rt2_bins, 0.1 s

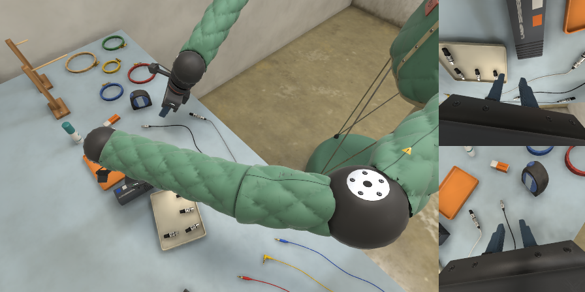R 918 298 876, 52 6 -85, 11 -99 0, 32. L 855 536 863, -34 -15 -93, 34 -94 3, 32. Camera 604 818 1527, 13 -53 -84, -98 -20 -3

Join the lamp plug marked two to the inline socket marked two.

0 134 132 125 128 128 128 182 120 141 127 126 137 131 182
